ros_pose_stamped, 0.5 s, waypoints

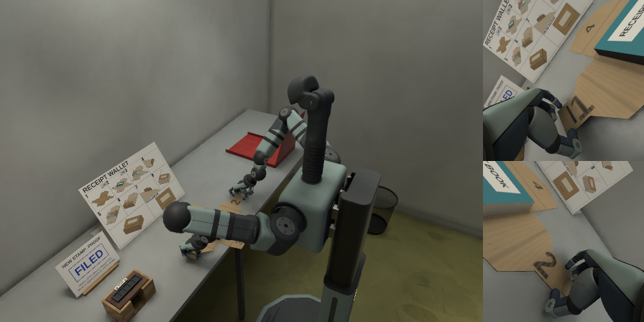R 462 -203 -1, 2 -1 -100, 100 6 2, 28, tips 13 13 91, 13 69 92, 5 38 53, -8 37 47. L 440 209 16, 0 5 -100, -100 -6 0, 28, tips 13 -12 91, 13 -68 92, 5 -37 57, -8 -35 50. Base. Camera -199 867 1061, 43 -71 -56, -87 -50 -3
right_pose: {position: {x: 0.4623, y: -0.2026, z: -0.0009}, orientation: {x: 0.684, y: 0.729, z: 0.003, w: 0.008}}
right_gripper: {position: 0.0277}
right_thumb: {thumb_x: 0.0131, thumb_y: 0.0130, thumb_z: 0.0913}
right_index: {index_x: 0.0127, index_y: 0.0686, index_z: 0.0922}
right_middle: {middle_x: 0.0054, middle_y: 0.0380, middle_z: 0.0527}
right_ring: {ring_x: -0.0083, ring_y: 0.0367, ring_z: 0.0466}
left_pose: {position: {x: 0.4401, y: 0.2091, z: 0.0155}, orientation: {x: -0.729, y: 0.684, z: 0.018, w: 0.018}}
left_gripper: {position: 0.0278}
left_thumb: {thumb_x: 0.0134, thumb_y: -0.0117, thumb_z: 0.0913}
left_index: {index_x: 0.0133, index_y: -0.0675, index_z: 0.0916}
left_middle: {middle_x: 0.0053, middle_y: -0.0367, middle_z: 0.0565}
left_ring: {ring_x: -0.0085, ring_y: -0.0347, ring_z: 0.0503}
base: {forward: 0.0000, left: 0.0000, turn_left: 0.000}

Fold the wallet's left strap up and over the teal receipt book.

right_pose: {position: {x: 0.4623, y: -0.2032, z: -0.0018}, orientation: {x: 0.684, y: 0.729, z: 0.003, w: 0.009}}
right_gripper: {position: 0.0131}
right_thumb: {thumb_x: 0.0124, thumb_y: 0.0247, thumb_z: 0.0872}
right_index: {index_x: 0.0149, index_y: 0.0539, index_z: 0.0875}
right_middle: {middle_x: 0.0054, middle_y: 0.0380, middle_z: 0.0526}
right_ring: {ring_x: -0.0083, ring_y: 0.0367, ring_z: 0.0465}
left_pose: {position: {x: 0.4427, y: 0.1844, z: 0.0748}, orientation: {x: -0.721, y: 0.675, z: 0.113, w: 0.110}}
left_gripper: {position: 0.0132}
left_thumb: {thumb_x: 0.0134, thumb_y: -0.0216, thumb_z: 0.0893}
left_index: {index_x: 0.0143, index_y: -0.0559, index_z: 0.0881}
left_middle: {middle_x: 0.0053, middle_y: -0.0367, middle_z: 0.0560}
left_ring: {ring_x: -0.0084, ring_y: -0.0357, ring_z: 0.0491}
base: {forward: 0.0000, left: 0.0002, turn_left: 0.000}
